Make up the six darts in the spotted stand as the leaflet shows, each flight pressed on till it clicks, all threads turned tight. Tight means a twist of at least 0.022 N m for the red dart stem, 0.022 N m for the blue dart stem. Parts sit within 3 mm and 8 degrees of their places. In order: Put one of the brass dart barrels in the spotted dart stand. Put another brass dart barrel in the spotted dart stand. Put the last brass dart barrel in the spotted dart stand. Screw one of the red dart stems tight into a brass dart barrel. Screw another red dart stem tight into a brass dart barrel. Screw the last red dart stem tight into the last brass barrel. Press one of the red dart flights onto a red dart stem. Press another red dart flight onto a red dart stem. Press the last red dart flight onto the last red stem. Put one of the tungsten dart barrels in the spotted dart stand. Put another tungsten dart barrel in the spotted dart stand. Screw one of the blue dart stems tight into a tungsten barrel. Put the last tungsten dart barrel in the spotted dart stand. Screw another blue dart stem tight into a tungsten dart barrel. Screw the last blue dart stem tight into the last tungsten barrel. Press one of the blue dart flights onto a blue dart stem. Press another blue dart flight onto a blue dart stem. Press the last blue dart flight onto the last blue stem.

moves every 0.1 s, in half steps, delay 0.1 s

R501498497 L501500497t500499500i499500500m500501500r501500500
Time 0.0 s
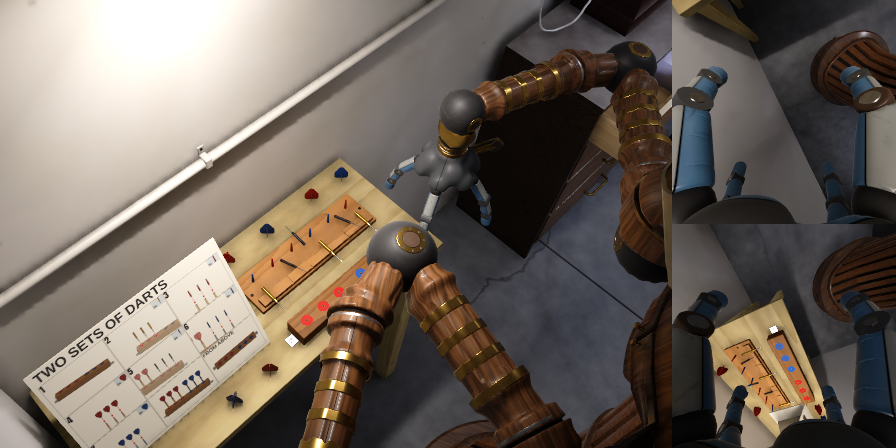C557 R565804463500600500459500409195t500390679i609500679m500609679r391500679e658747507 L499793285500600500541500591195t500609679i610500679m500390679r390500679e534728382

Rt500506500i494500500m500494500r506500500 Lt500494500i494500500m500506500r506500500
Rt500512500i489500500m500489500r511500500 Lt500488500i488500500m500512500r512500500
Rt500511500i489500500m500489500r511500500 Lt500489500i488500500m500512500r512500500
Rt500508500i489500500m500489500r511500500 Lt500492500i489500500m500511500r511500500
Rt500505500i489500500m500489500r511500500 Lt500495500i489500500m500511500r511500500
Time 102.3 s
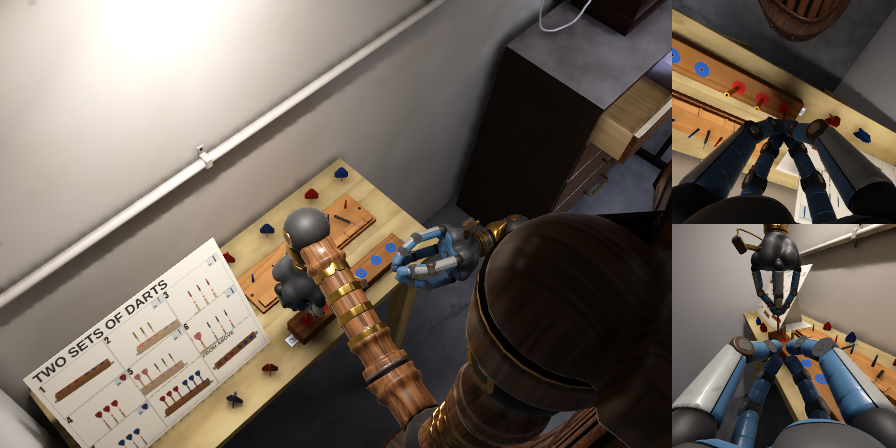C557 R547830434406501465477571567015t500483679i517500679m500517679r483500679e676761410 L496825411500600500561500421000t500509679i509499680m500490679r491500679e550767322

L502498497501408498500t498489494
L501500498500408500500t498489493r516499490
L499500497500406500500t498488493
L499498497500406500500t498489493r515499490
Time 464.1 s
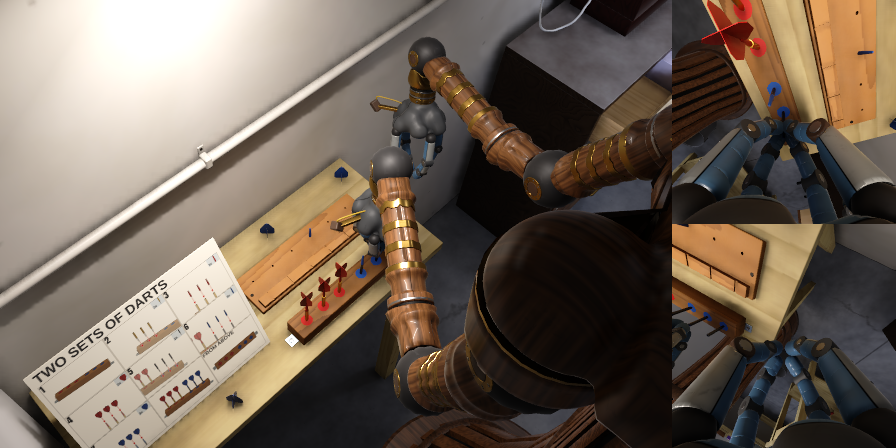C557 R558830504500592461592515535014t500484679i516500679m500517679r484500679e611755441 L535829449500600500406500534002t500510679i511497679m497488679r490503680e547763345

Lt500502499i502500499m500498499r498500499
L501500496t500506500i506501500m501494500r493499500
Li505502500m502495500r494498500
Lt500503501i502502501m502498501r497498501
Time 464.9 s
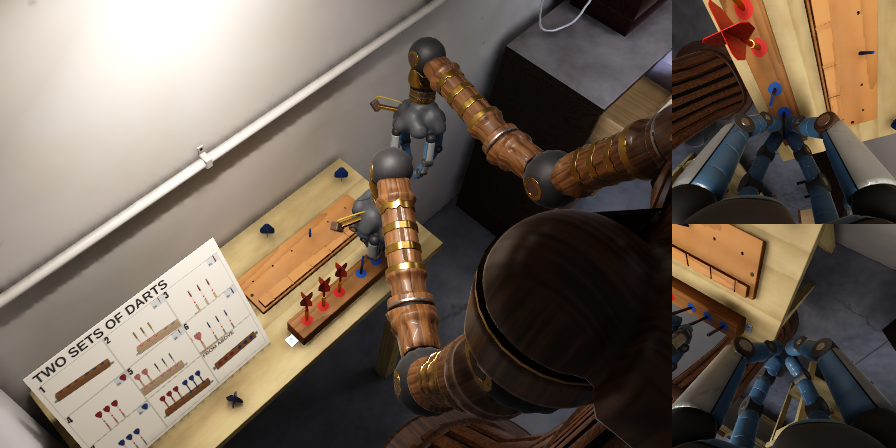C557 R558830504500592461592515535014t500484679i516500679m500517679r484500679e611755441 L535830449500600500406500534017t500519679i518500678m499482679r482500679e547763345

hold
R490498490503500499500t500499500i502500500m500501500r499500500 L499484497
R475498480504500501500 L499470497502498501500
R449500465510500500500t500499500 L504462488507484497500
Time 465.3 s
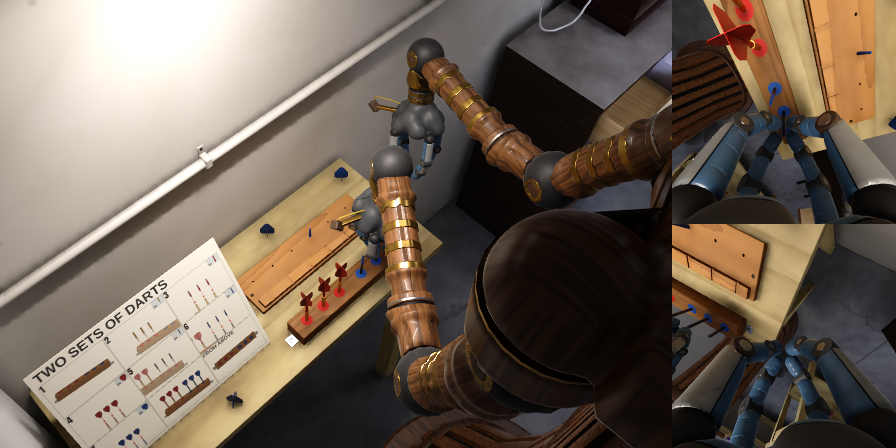C557 R555830503499593463592515536015t500483679i517500679m500517679r483500679e611756440 L535826449500600501406500533018t500519679i518500678m500481679r481500679e547763345

R429502451514502500500r499500500 L510464475513464492500
R412500441517502500500 L514480459522436486500
R404500436519502501500 L519496445529412476500
R400500433520502499500 L523506438530402467500
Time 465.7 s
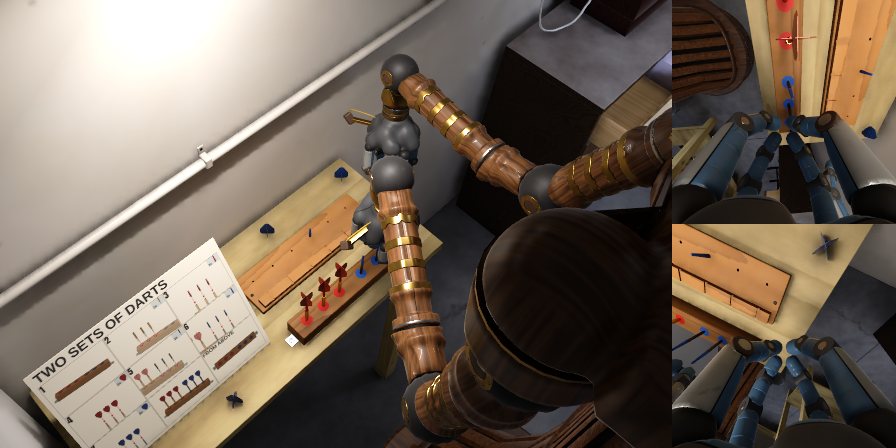C557 R537831492500597474593510536016t500483679i518500679m500518679r482500679e607757432 L538822442507598517401509489018t500519679i518500678m500481679r481500679e552767328

R400502433519502501500 L522508437527402461500
R400502438519502501500 L518508439526404452500
R401502439519504501500 L511508439525408447500
R405502441519504501500 L503510439522412440500
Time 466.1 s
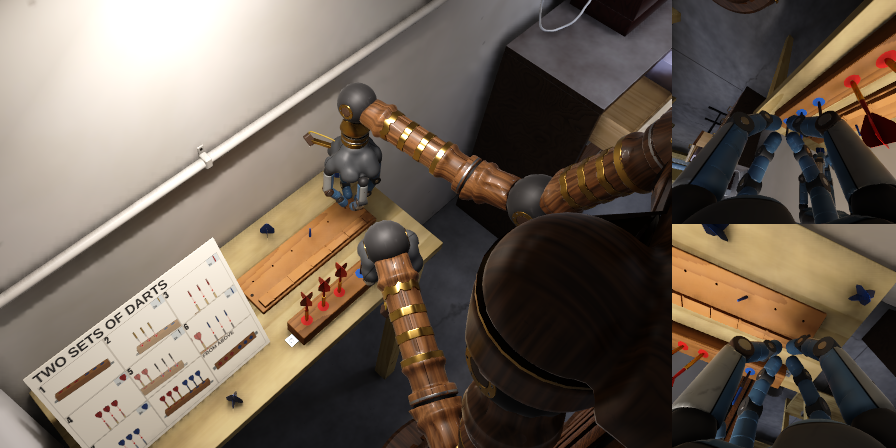C557 R514832479501599488594503535016t500483679i518500679m500518679r482500679e599756427 L542823430517588544441545432018t500519679i518500678m500481679r481500679e563766300

R411502443518502503500 L499512438521414434500
R428506453515500503500 L493514439517418429500e566474426
R448508466510500502500 L488514440515424423500
R474514482 L483516440514430417500
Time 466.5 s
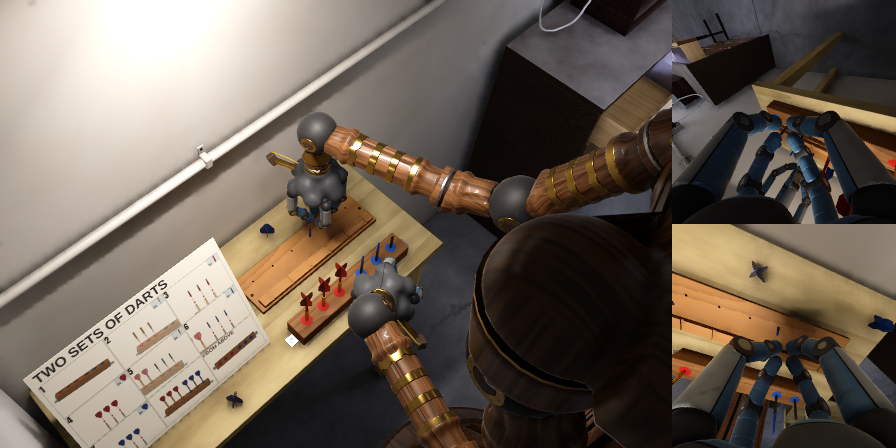C557 R498833469501600499594499534016t500483679i518500679m500518679r482500679e591753424 L541825418525570566519564425018t500519679i518500678m500481679r481500679e577761283

R493516495 L482516441514436413500
R503512499501500503500 L479516446512442409500
L474516453510448405500
L468516466508456401500
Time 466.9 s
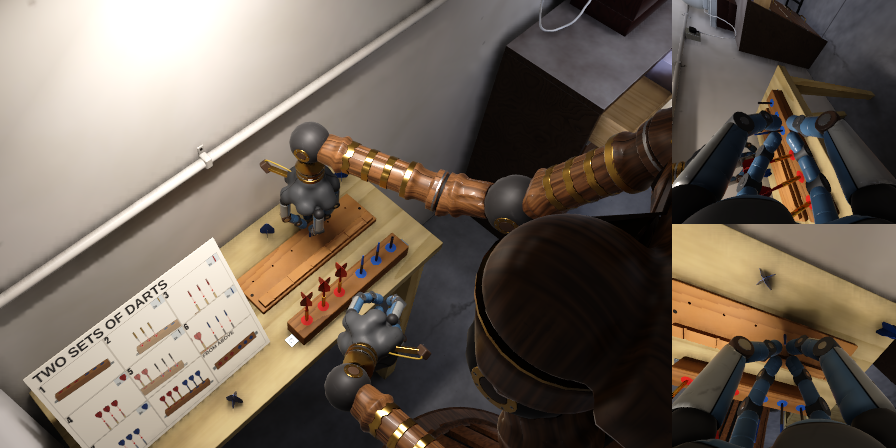C557 R496836468500600500594500534016t500483679i518500679m500518679r482500679e590753424 L536827407531545584583529453018t500519679i518500678m500481679r481500679e586758283

L462514478507464398500
L455512495505472399500
L452510503504478403500
L455508508505486416500
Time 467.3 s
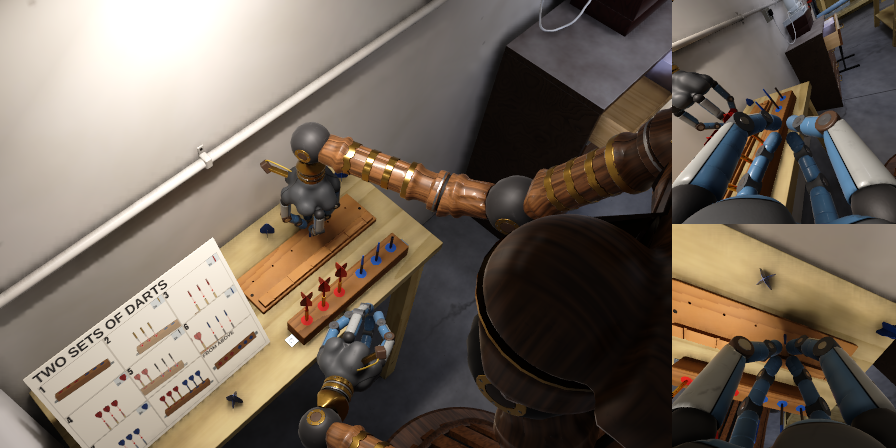C557 R496836468500600500594500534016t500483679i518500679m500518679r482500679e590753424 L526829405534516592588460474018t500519679i518500678m500481679r481500679e578763294

L467506509502494433500
L479504505502498455500
L489502502501498474500
L497500501501500488500
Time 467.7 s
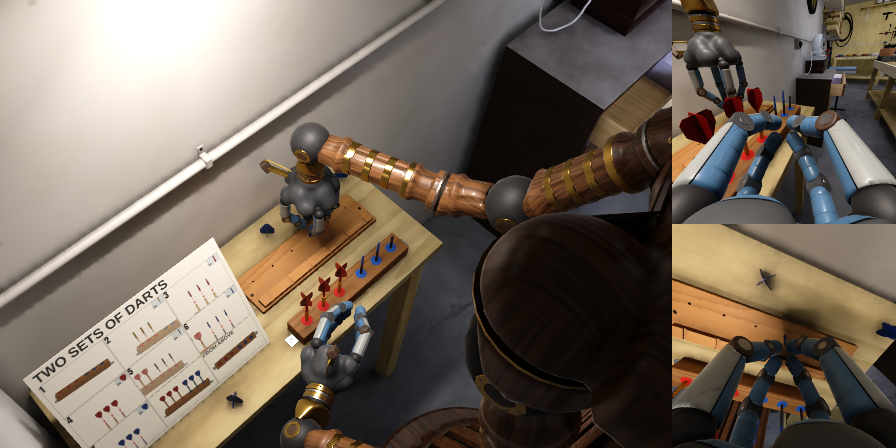C557 R496836468500600500594500534016t500483679i518500679m500518679r482500679e591753424 L520830407535501594567429476018t500519679i518500678m500481679r481500679e569766301

L502498501499500497500
hold
hold
hold
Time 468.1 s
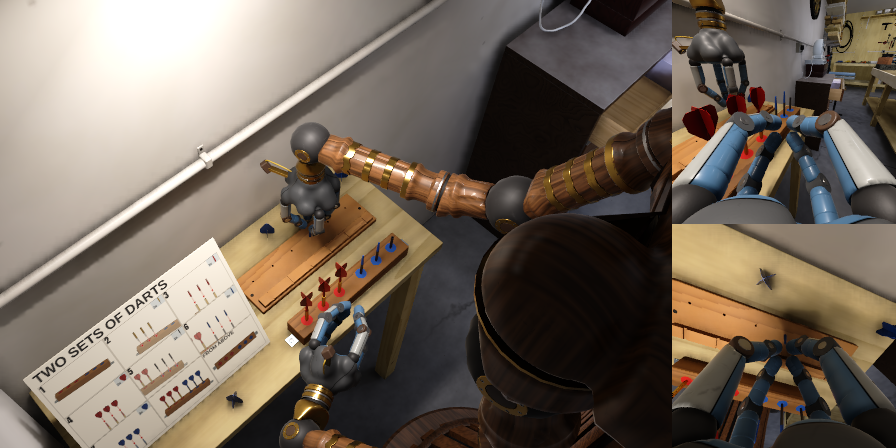C557 R496836468500600500594500534016t500483679i518500679m500518679r482500679e591753424 L520830407535501594567429477018t500519679i518500678m500481679r481500679e569766301

hold
hold
R505498503 L504500501
hold
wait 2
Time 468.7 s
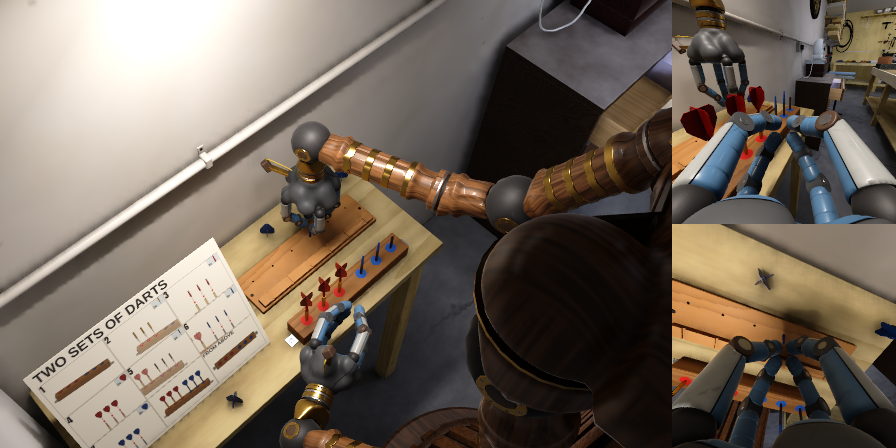C557 R497836469500600500594500534016t500483679i518500679m500518679r482500679e591753424 L520830407535502594567429477018t500519679i518500678m500481679r481500679e569766301

R502510501 L503498499
R503522502
R503530502
R504532501
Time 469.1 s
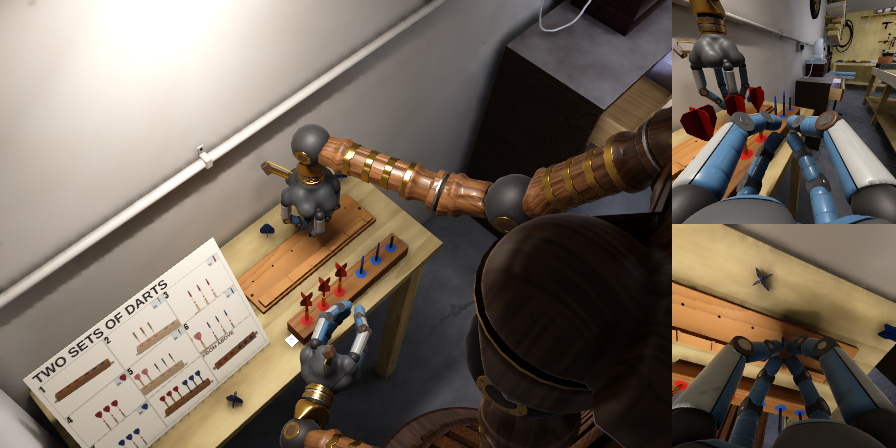C557 R497840469500600500594500534016t500483679i518500679m500518679r482500679e590752425 L520830407535502594567429477018t500519679i518500678m500481679r481500679e569766301

R504528501
R503520499
hold
hold
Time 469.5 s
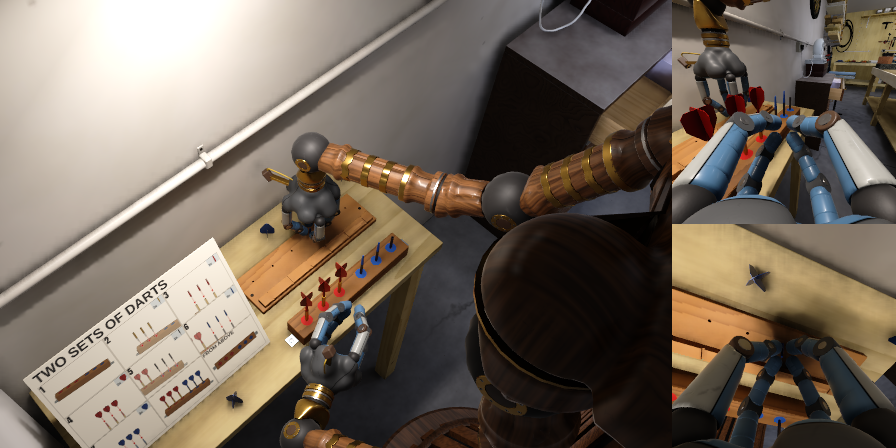C557 R497845470500600500594500534016t500483679i518500679m500518679r482500679e589752425 L520830407535502594567429477018t500519679i518500678m500481679r481500679e569766301

R503498499
hold
Rt500503500i497500500m500497500r503500500
Rt500505500i495500500m500495500r505500500
Rt500505500i495500500r506500500
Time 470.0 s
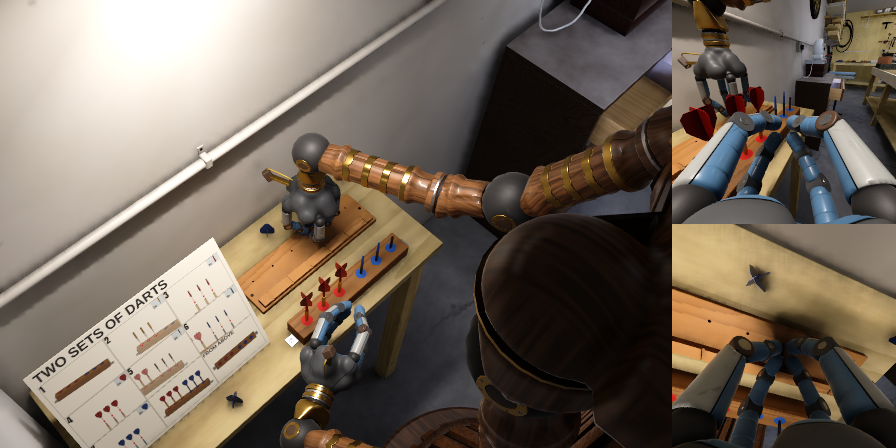C557 R497845470500600500594500534013t500484679i517500679m500517679r484500679e589752425 L520830407535502594567429477018t500519679i518500678m500481679r481500679e569766301

Rt500505500i495500500m500495500r506500500
Rt500505500i494500500m500495500r506500500
Rt500506500i494500500m500494500r507500499
Ri493500499m500493499
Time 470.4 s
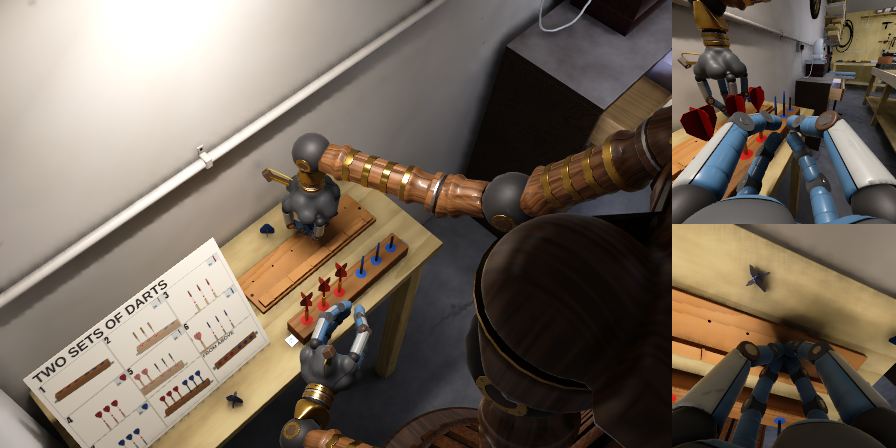C557 R497845470500600500594500534003t500489680i512500680m500512680r489500680e589752425 L520830407535502594567429477018t500519679i518500678m500481679r481500679e569766301

Rt500504497i493500495m500493495r508500495
Rt500508494i488500491m500487491r513500491
Rt500511492i484500489m500484489r517500489
hold
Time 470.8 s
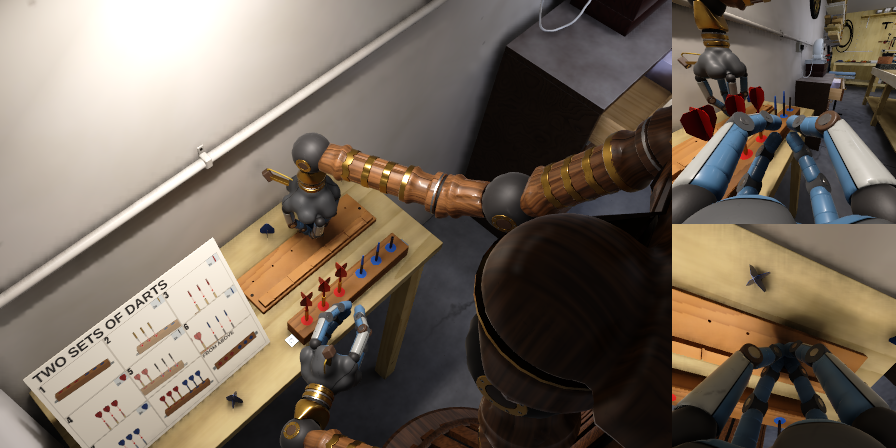C557 R497845469500600500594500534000t500491679i510500679m500510679r491500679e589752425 L520830407535502594567429477018t500519679i518500678m500481679r481500679e569766301

R503496499t500510494i485500491
R503482499
R506470499500496500500
R514468497500470500500
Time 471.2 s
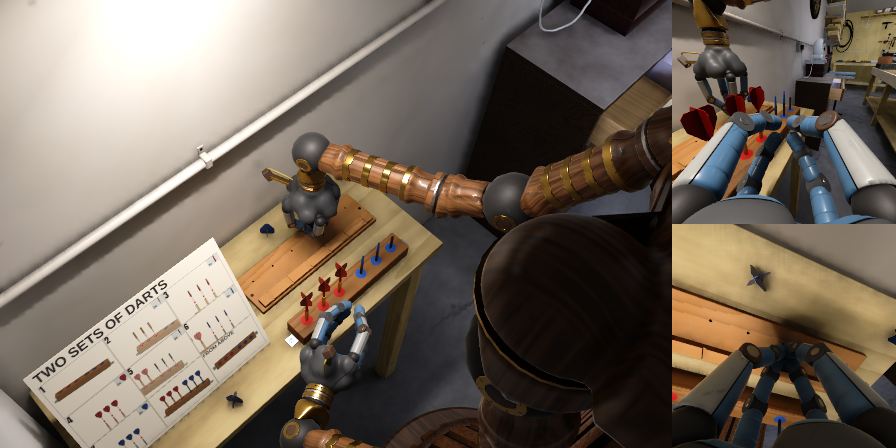C557 R497843470500600500594500535000t500492678i510500679m499510679r491500679e590752425 L520830407535502594567429477018t500519679i518500678m500481679r481500679e569766301

R522474496500438500500
R528480495500418500500
R533486494500410500500
R533488494500408500500
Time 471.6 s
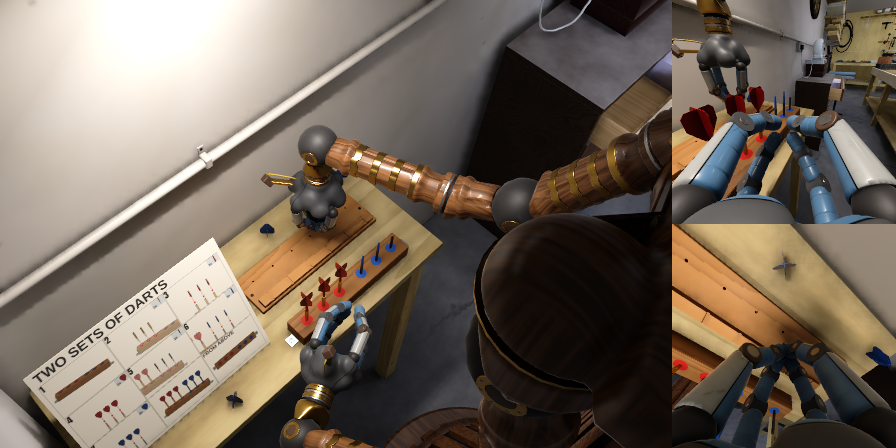C557 R501838468499600500566500575000t500492678i510500679m499510679r491500679e597756424 L520830407535501594567429477018t500519679i518500678m500481679r481500679e569766301

R533488494501408498500
R532486493500406500500
R533488491498406499500e530508506
R533488494498406499500
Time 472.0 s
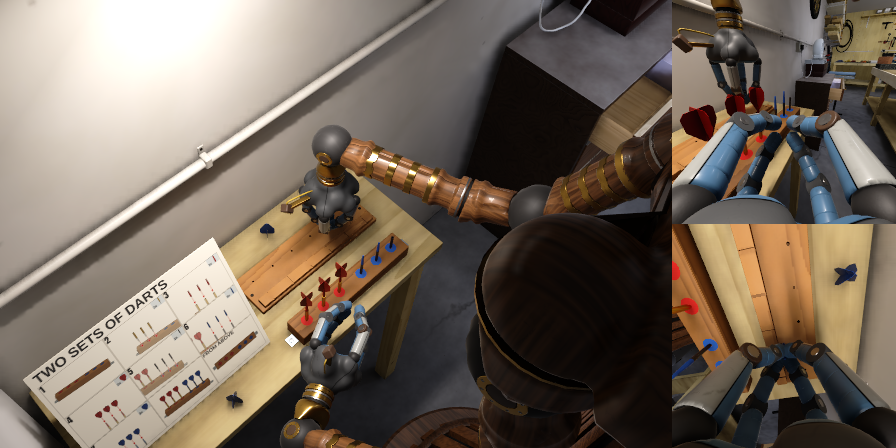C557 R508835467499600500501500600000t500492678i510500679m499510679r491500679e605759423 L520830407535502594567429477018t500519679i518500678m500481679r481500679e569766301

R533488494501408498500
R532486493500408500500
R533488494500406500500
R533486494501406498500
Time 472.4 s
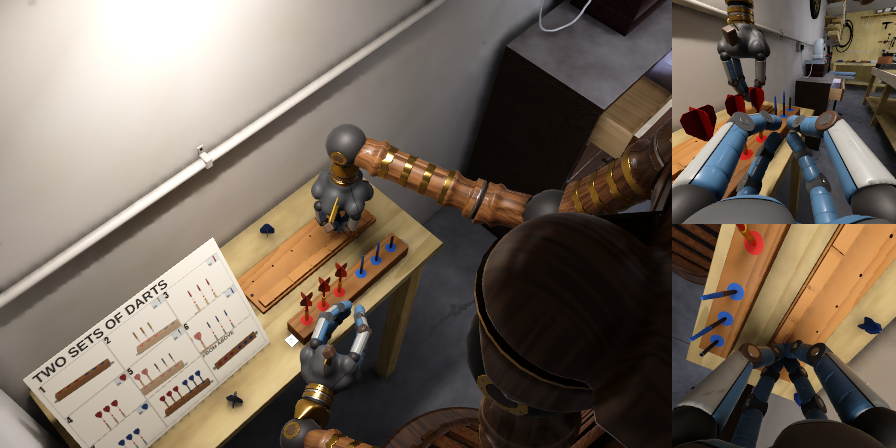C557 R515832466499600500435499576000t500492678i510500679m499510679r491500679e612761422 L520830407535502594567429477018t500519679i518500678m500481679r481500679e569766301

R533488491501408498500
R531488494500410500500
R532488493498410499500
R531486494501410498500
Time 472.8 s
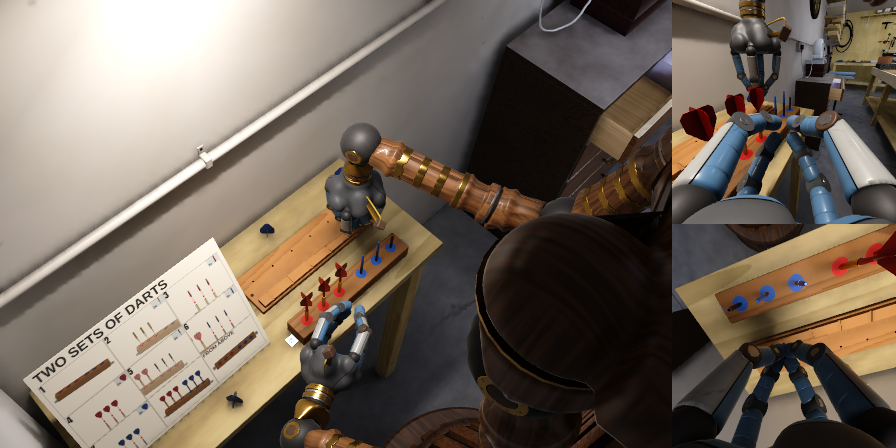C557 R522830464499600500401499516000t500492678i510500679m499510679r491500679e618763419 L520830407535502594567429477018t500519679i518500678m500481679r481500679e569766301

R530488492501410498500
R532488493501412498500
R532488493500412500500
R532488493500410500500
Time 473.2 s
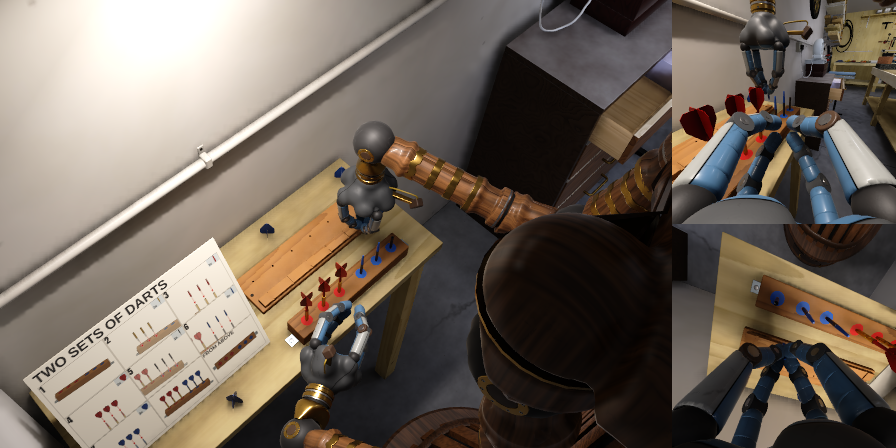C557 R528827463500600500413500450000t500492678i510500679m499510679r491500679e623765415 L520830407535502594567429477018t500519679i518500678m500481679r481500679e569766302

R531488494501410498500
R530488492501410498500m502485490
R529488493500412500500
R532488493500414500500
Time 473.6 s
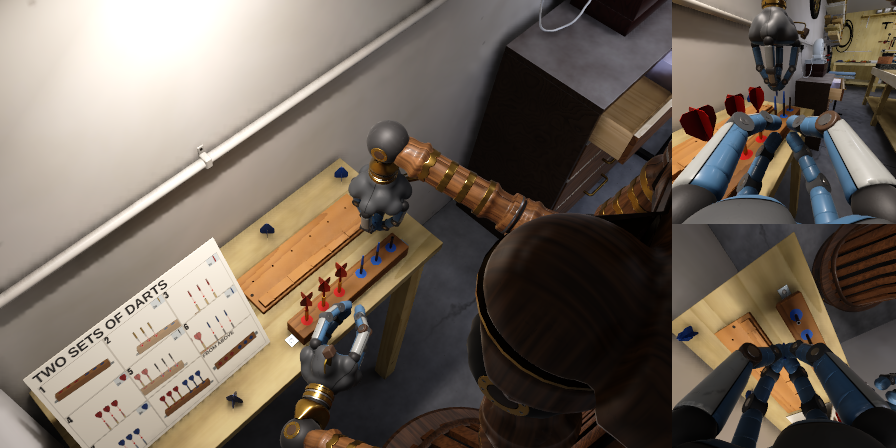C557 R535824461500600500465500406000t500492678i510500679m500510679r491500679e627766411 L520830407535502594567429477018t500519679i518500678m500481679r481500679e569766302

R531488494501414498500
R530488492501412498500
R529488493500414500500
R526490494500424500500
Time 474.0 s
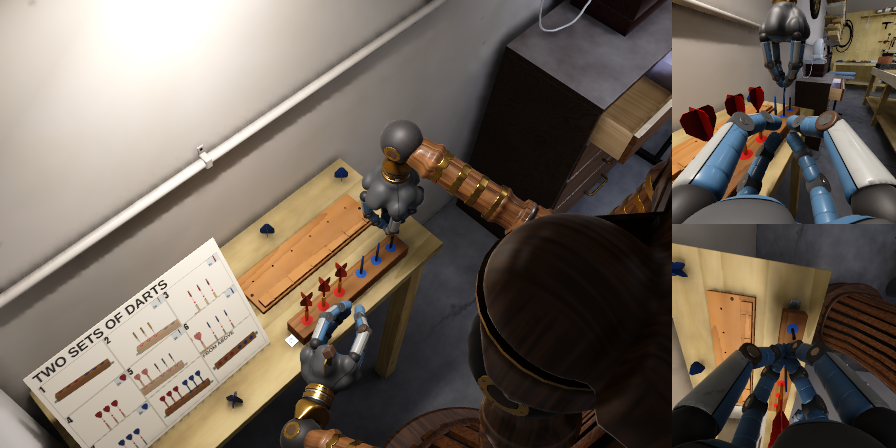C557 R541822460500600500530500405000t500492678i510500679m500510678r491500679e630767406 L520830407535502594567429477018t500519679i518500678m500481679r481500679e569766302

R521496495500438500500m500485491
R514506497501464498500
R508512498501488498500
R504510498500498500500
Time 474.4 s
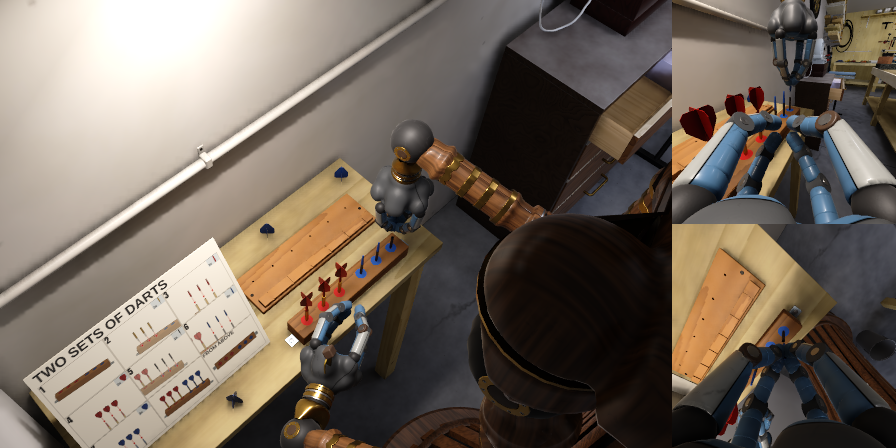C557 R545822459500600500564500423000t500492678i510500679m500510678r491500679e632767404 L520830407535502594567429477018t500519679i518500678m500481679r481500679e569766302

hold
hold
R501500498
R497506493
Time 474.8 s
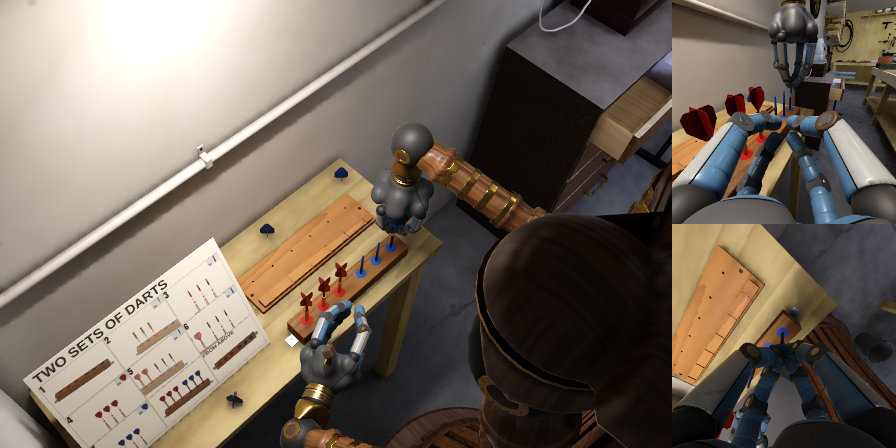C557 R545823459500600500564500423000t500492678i510500679m500510678r491500679e632767404 L520830407535502594567429477018t500519679i518500678m500481679r481500679e569766302

R495512489
R497510493
R499506497
hold
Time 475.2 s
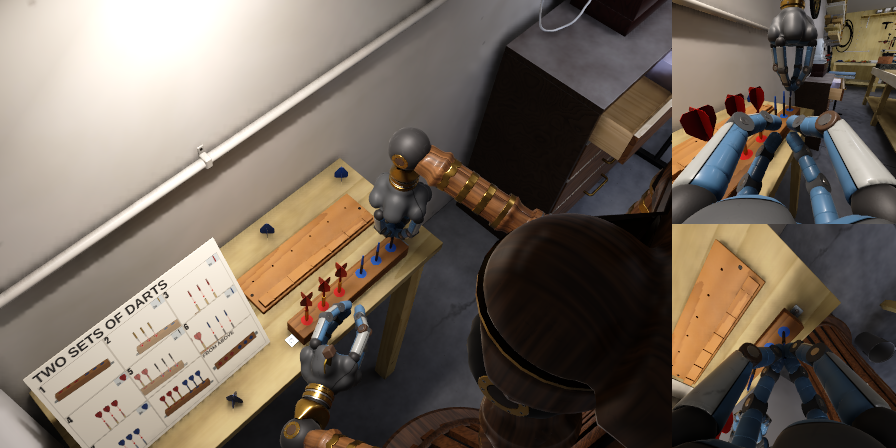C557 R544826458500600500564500423000t500492678i510500679m500510678r491500679e632767404 L520830407535502594567429477018t500519679i518500678m500481679r481500679e569766302

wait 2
R503498499
R503498499501500503500
R503500499
R501504498m499486491r516501490
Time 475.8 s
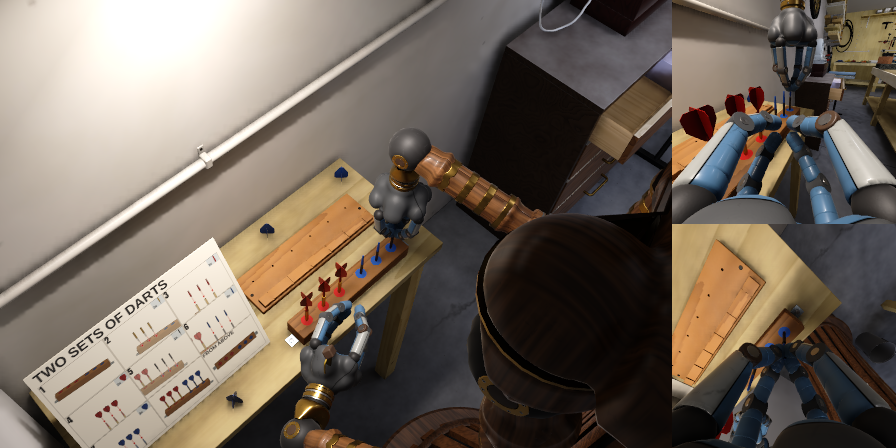C557 R544826458499600500564501423000t500492678i510500679m500510678r491500679e633767403 L520830407535502594567429477018t500519679i518500678m500481679r481500679e569766302

R500506500
R502504501
R504504501
R504504501
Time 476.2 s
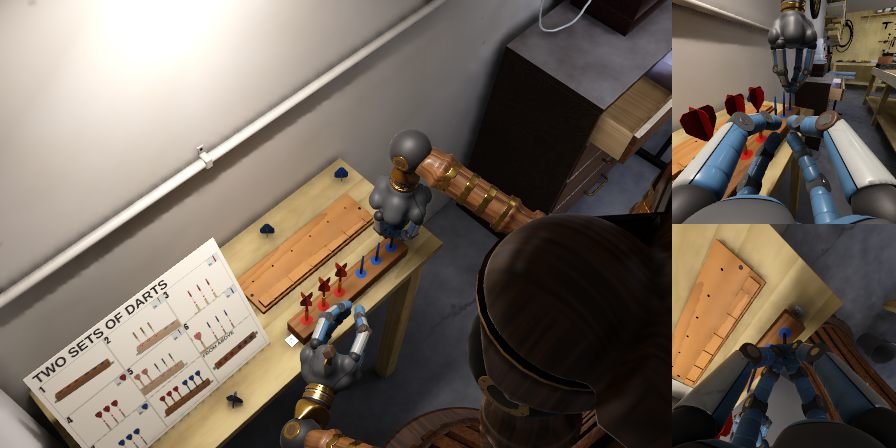C557 R544827458499600500564501423000t500492678i510500679m500510678r491500679e633767403 L520830407535502594567429477018t500519679i518500678m500481679r481500679e569766302

hold
hold
hold
R503506499
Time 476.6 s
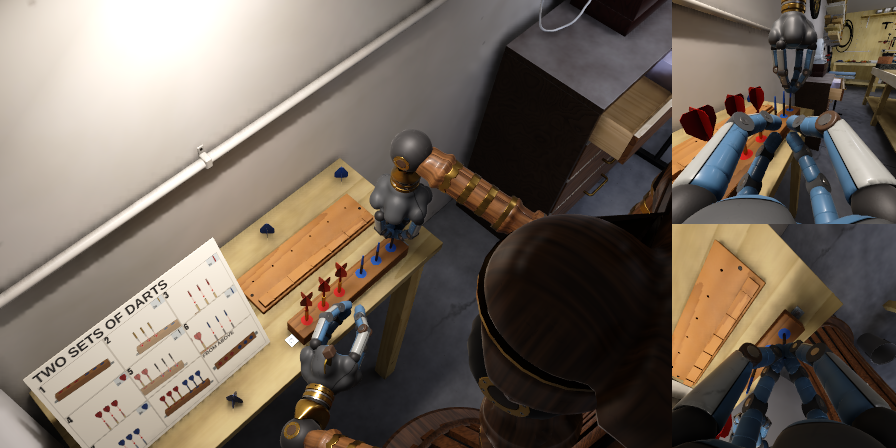C557 R544827458499600500564501423000t500492678i510500679m500510678r491500679e633767403 L520830407535502594567429477018t500519679i518500678m500481679r481500679e569766302

R503508499500506500500
R503508499500538500500
R503508499500574500500
R504508498498592499500i485501491m499486493r515501491
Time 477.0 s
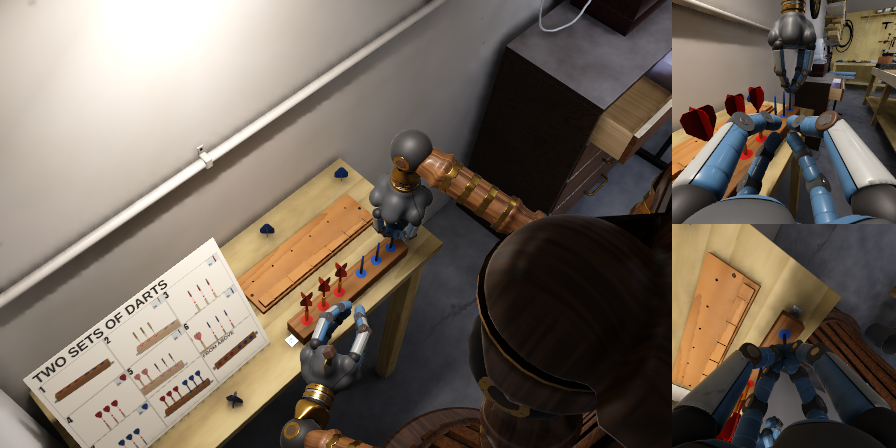C557 R544827458499600501540501408000t500492678i510500679m500510678r492500679e633767403 L520830407535502594567429477018t500519679i518500678m500481679r481500679e569766302

R502508497498596499500
R501508498500594500500
R504508498500594500500
R504508498498594499500
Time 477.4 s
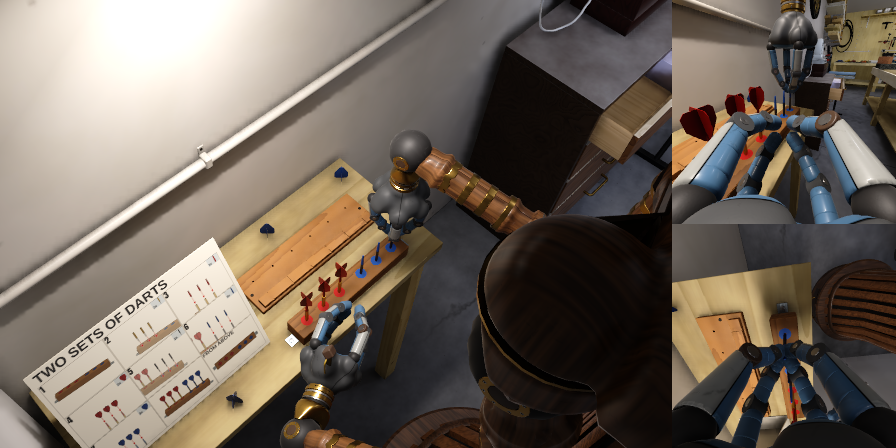C557 R544827458499600501469501405000t500492678i510500679m500510679r491500679e633767403 L520830407535502594567429477018t500519679i518500678m500481679r481500679e569766302

R504508498498594499500
R504508498500596500500
R504508498500596500500
R504508498498594499500
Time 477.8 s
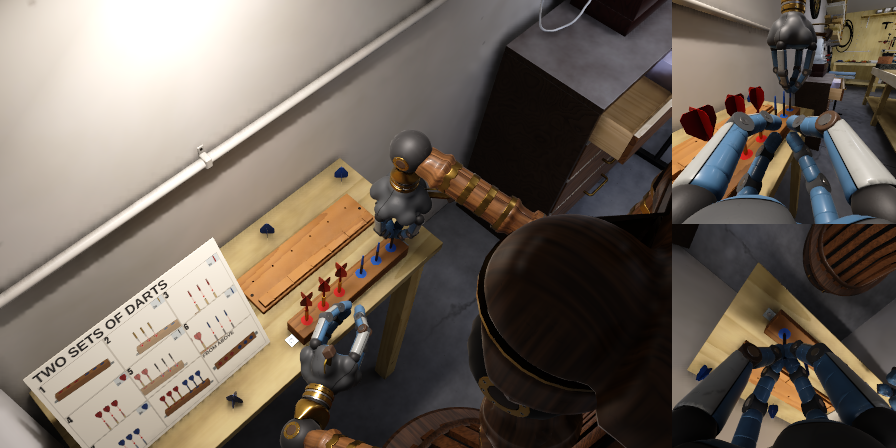C557 R544827458499600501414500449000t500492678i510500679m500510679r491500679e632767403 L520830407535502594567429477018t500519679i518500678m500481679r481500679e569766302

R503508499498594499500
R501508498498594499500
R502508497498594499500
R504508498500594500500
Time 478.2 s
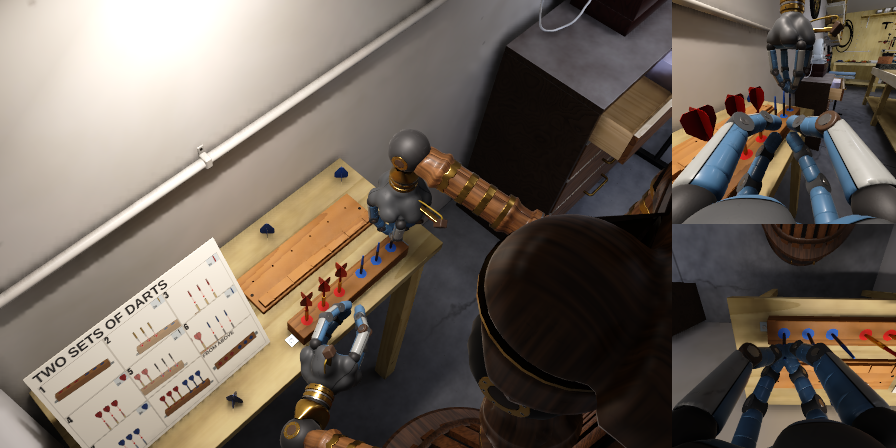C557 R544827458500600500401500517000t500492678i510500679m500510679r491500679e632767404 L520830407535502594567429477018t500519679i518500678m500481679r481500679e569766302

R504508498500594500500
R504508498498594499500
R504508498498596499500
R504508498500596500500
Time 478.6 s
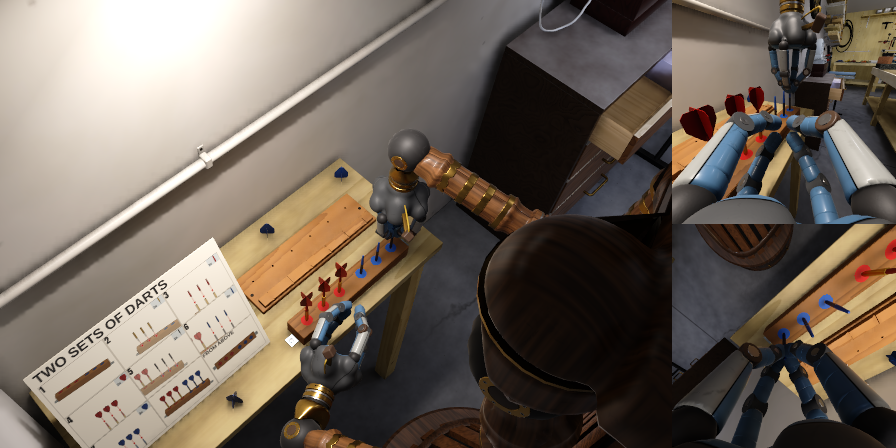C557 R544827458501600500437500578000t500492678i510500679m500510679r491500679e632767404 L520830407535502594567429477018t500519679i518500678m500481679r481500679e569766302

R505508496500594500500
R505508496500594500500
R502508497498594499500
R502508497497594501500
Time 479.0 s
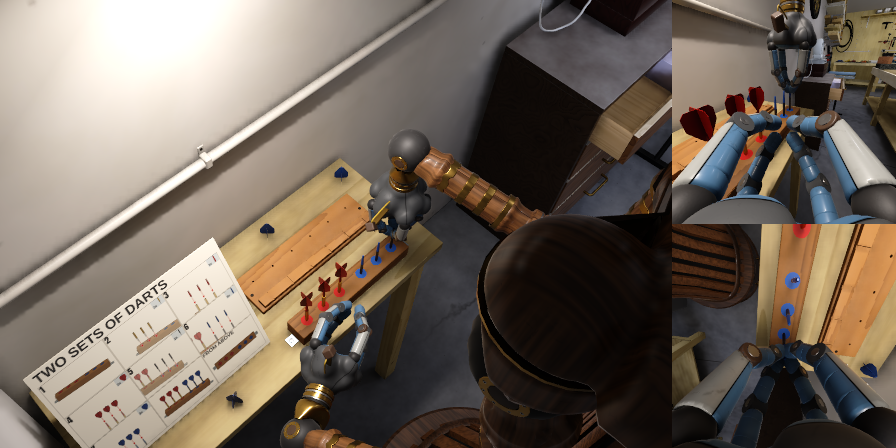C557 R544827458501600500503500600000t500492678i510500679m500510679r491500679e632767404 L520830407535502594567429477018t500519679i518500678m500481679r481500679e569766302

R504508498499594502500
R504508498500594500500
R504508498500594500500
R504508498500596500500
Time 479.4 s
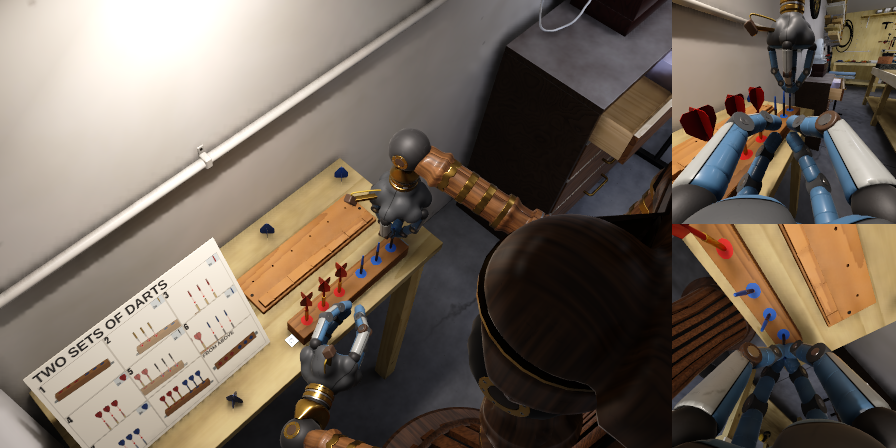C557 R544827458500600500568500574000t500492678i510500679m500510679r492500679e632767404 L520830407535502594567429477018t500519679i518500678m500481679r481500679e569766302

R504508498500596500500
R504508498500594500500
R504508498500594500500
R504508498499594502500
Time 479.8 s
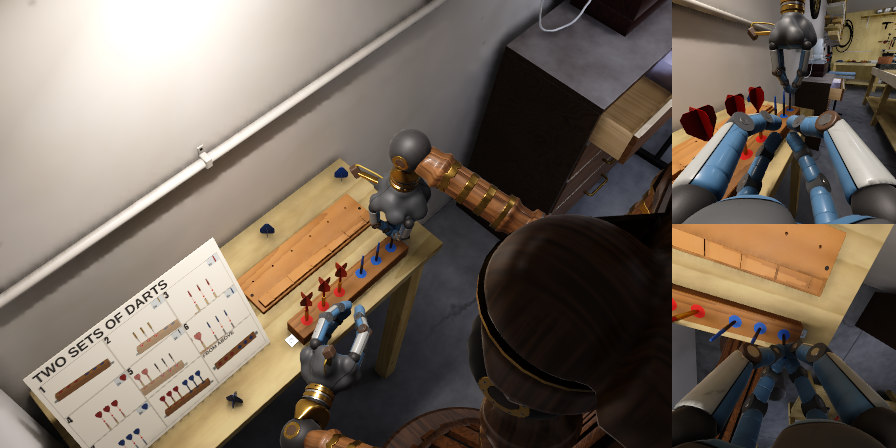C557 R544827458500600500599500511000t500492678i510500679m500510679r491500679e632767404 L520830407535502594567429477018t500519679i518500678m500481679r481500679e569766302

R504508498499594502500
R504508498498574499500
R502508497498536499500
hold
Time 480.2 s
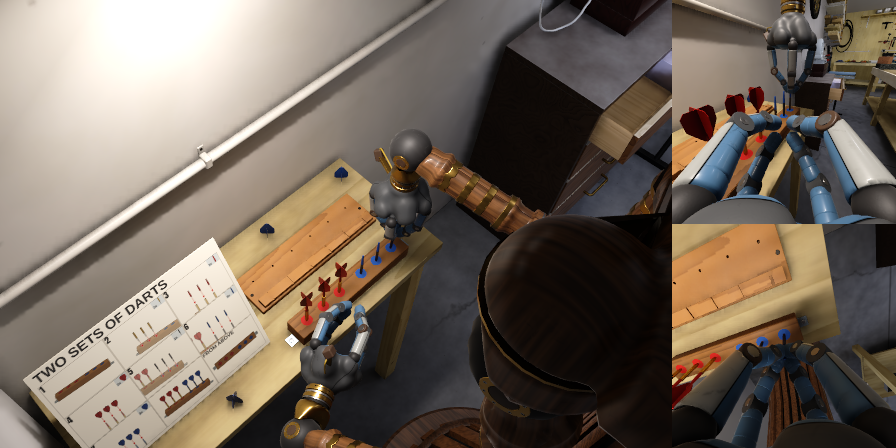C557 R544827458499600500592500461000t500492678i510500679m500510679r491500679e632767404 L520830407535502594567429477018t500519679i518500678m500481679r481500679e569766302

hold
hold
R504500498
R504494498500494500500
R503494499500460500500
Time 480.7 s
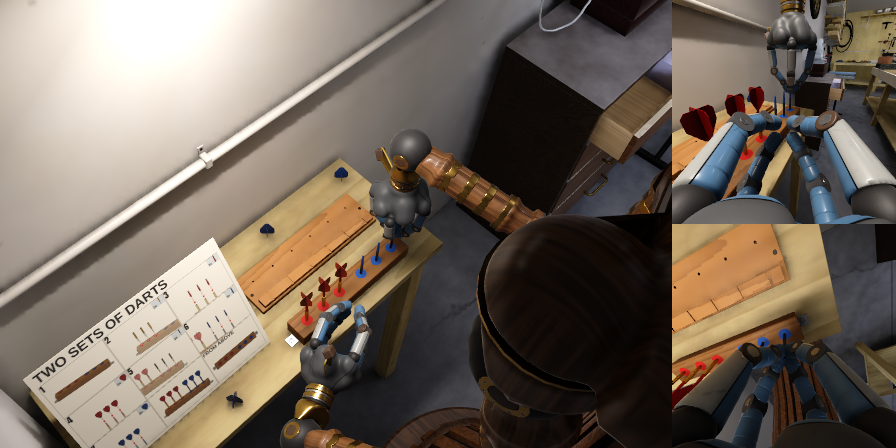C557 R544827458499600499592500461000t500492678i510501679m500510679r491500679e632767403 L520830407535502594567429477018t500519679i518500678m500481679r481500679e569766302

R503494499502426501500
R503496499502410501500
R503498499500406500500m500485491
R501500498500406500500
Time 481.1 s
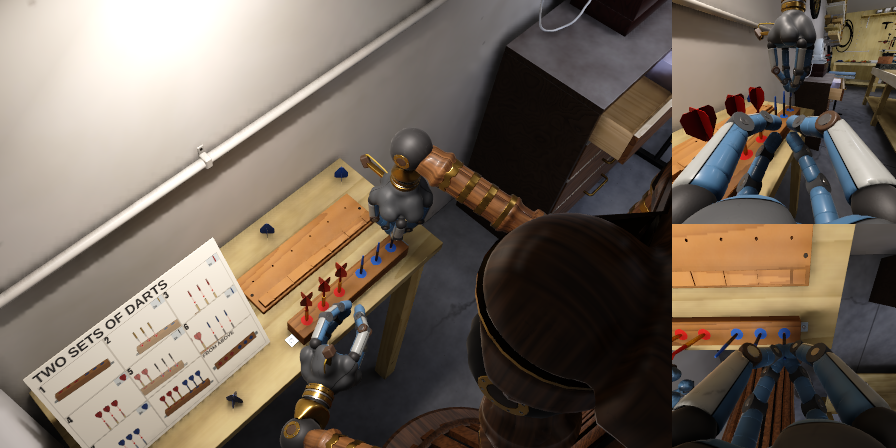C557 R544826458500600499597500525000t500492678i510501679m500510679r491500679e632767403 L520830407535502594567429477018t500519679i518500678m500481679r481500679e569766301

R501500498500408500500
R501500498500408500500
R503498499500408500500
R503498499500408500500
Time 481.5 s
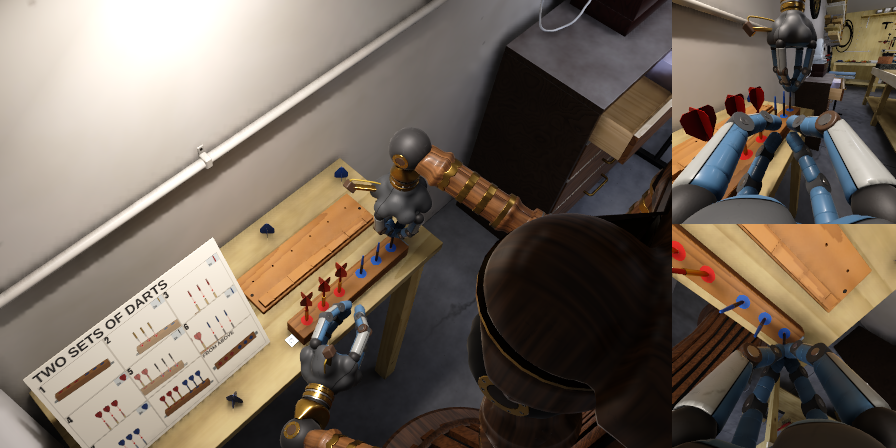C557 R544826458500600499564500577000t500492678i510501679m500510679r491500679e632767404 L520830407535502594567429477018t500519679i518500678m500481679r481500679e569766302

R501498498500406500500
R501500498500406500500
R503500499500408500500
R503500499500408500500
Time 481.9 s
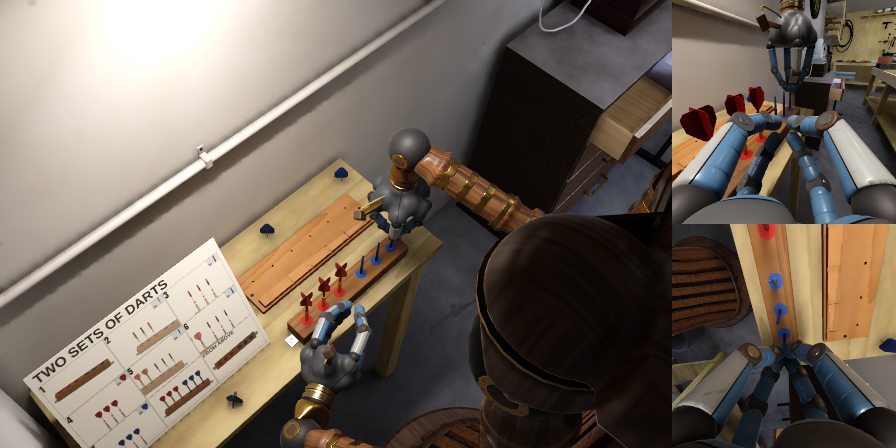C557 R544826458501600500498500600000t500492678i510501679m500510679r491500679e632767404 L520830407535502594567429477018t500519679i518500678m500481679r481500679e569766302

R501498498500406500500
R501498498500406500500
R501498498500408500500
R503500499500408500500
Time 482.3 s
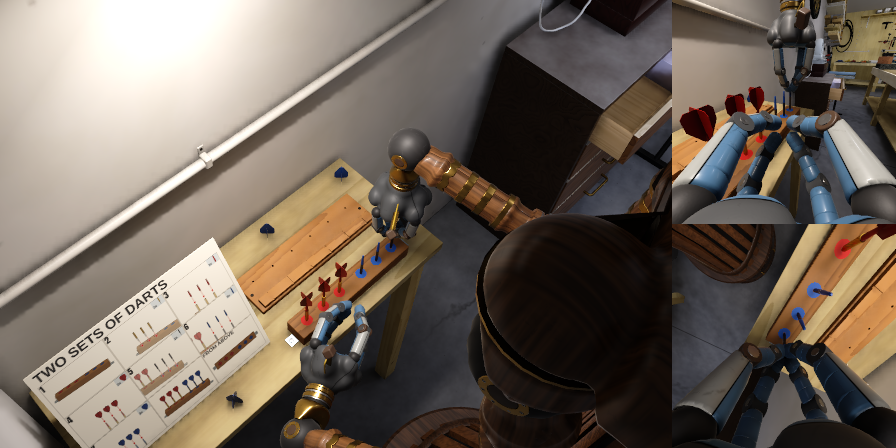C557 R544826458501600500433500574000t500492678i510501679m500510679r491500679e632767404 L520830407535502594567429477018t500519679i518500678m500481679r481500679e569766302

R503500499500408500500
R501498498500406500500
R501498498500406500500
R503498499500408500500
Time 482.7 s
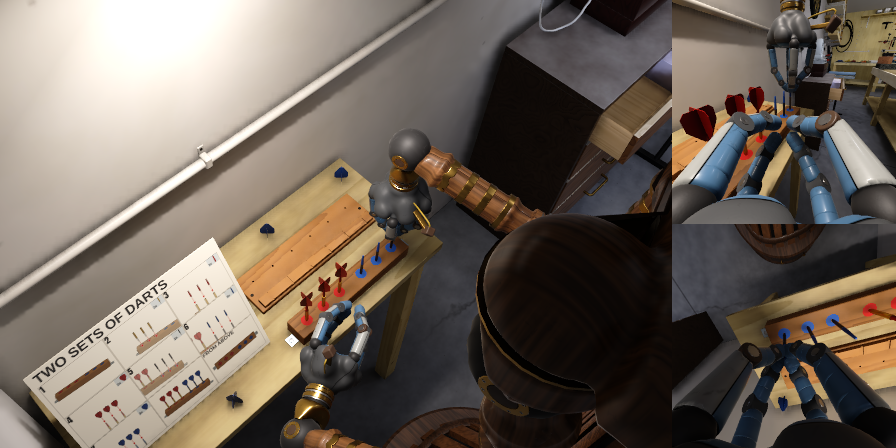C557 R544826458500600500401500512000t500492678i510501679m500510679r491500679e632767404 L520830407535502594567429477018t500519679i518500678m500481679r481500679e569766302

R503500499500408500500
R501500498500406500500
R501498498500406500500
R503498499500408500500
